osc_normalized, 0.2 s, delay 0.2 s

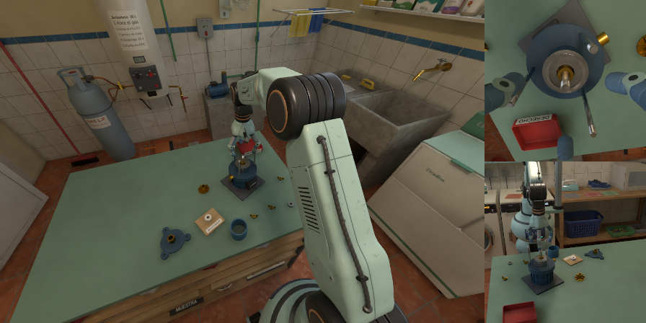R 596 -27 1056, 0 0 -100, 66 75 0, 85, tips 0 -51 146, 44 25 146, -44 25 146. Base. Camera 44 182 1573, 66 -25 -71, -35 -94 0

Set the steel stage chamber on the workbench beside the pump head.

[0.001, -0.001, -0.212, 0.000, 0.000, 0.000, -0.20, 0.000, 0.000, 0.000, 0.000, 0.000, 0.000, 0.000, 0.000, 0.000, 0.000, 0.000, 0.000]
